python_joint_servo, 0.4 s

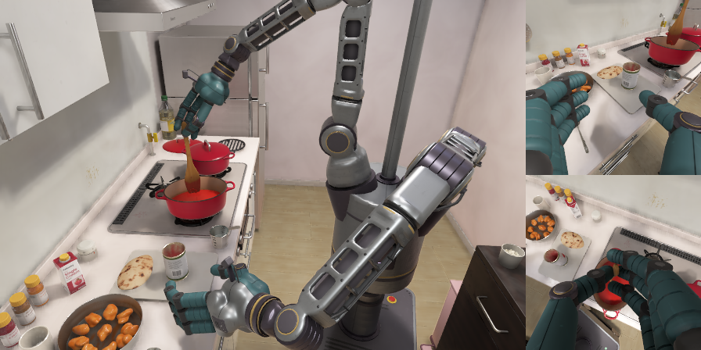R joints 84 -26 -5 129 38 33 24, 160 -748 1257, 38 -46 -80, -78 -62 -1, 0, tips 0 -13 230, 37 0 231, 0 16 235, -37 0 231. L joints -20 75 3 61 55 67 -31, 660 -451 1046, -37 -86 -34, -92 40 0, 105, tips 0 68 232, 37 -65 234, 0 -65 234, -37 -65 235. Torso joints 118. Camera 1234 -70 1763, -82 -29 -49, -33 94 0
right.servo_j([1.459, -0.457, -0.086, 2.246, 0.658, 0.579, 0.425])
right.gripper.move(0.000)
right.move_thumb(0.000, -0.013, 0.230)
right.move_index(0.037, 0.000, 0.231)
right.move_middle(0.000, 0.016, 0.235)
right.move_ring(-0.037, 0.000, 0.231)
left.servo_j([-0.341, 1.312, 0.055, 1.062, 0.956, 1.166, -0.547])
left.gripper.move(0.105)
left.move_thumb(0.000, 0.068, 0.232)
left.move_index(0.037, -0.065, 0.234)
left.move_middle(0.000, -0.065, 0.234)
left.move_ring(-0.037, -0.065, 0.235)
torso.move(0.118)

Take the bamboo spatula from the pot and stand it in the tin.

right.servo_j([1.467, -0.464, -0.072, 2.238, 0.648, 0.591, 0.447])
right.move_thumb(0.000, -0.002, 0.226)
right.move_middle(0.000, 0.000, 0.229)
right.move_ring(-0.037, -0.001, 0.231)
left.move_middle(0.000, -0.065, 0.235)
